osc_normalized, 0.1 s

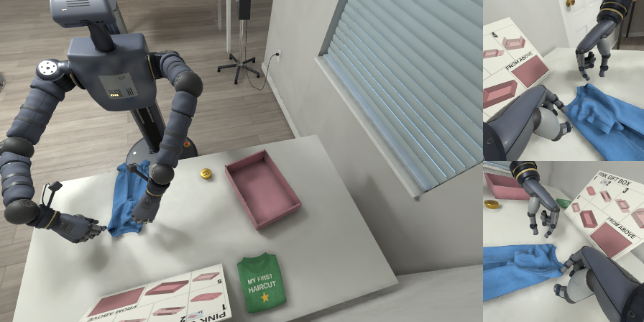R 661 -120 837, -21 25 -95, 69 72 4, 15, tips 15 26 124, 15 68 126, 6 43 75, -10 40 66, -22 39 60. L 656 29 840, -13 -31 -94, -85 53 -6, 9, tips 15 -30 124, 15 -64 126, 7 -43 75, -10 -40 66, -22 -39 60. Base. Camera 1004 294 1677, -50 17 -85, 24 97 5

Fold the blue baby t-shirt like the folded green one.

[0.005, 0.014, -0.009, -0.008, -0.008, 0.027, 0.68, 0.000, 0.000, 0.000, 0.000, 0.000, 0.000, 0.000, 0.000, 0.000, 0.000, 0.000, 0.000, 0.000, 0.000, 0.000, -0.002, -0.011, -0.010, -0.033, 0.019, 0.084, 0.83, 0.000, 0.000, 0.000, 0.000, 0.000, 0.000, 0.000, 0.000, 0.000, 0.000, 0.000, 0.000, -0.001, 0.000, -0.007, 0.000, 0.000, 0.000]
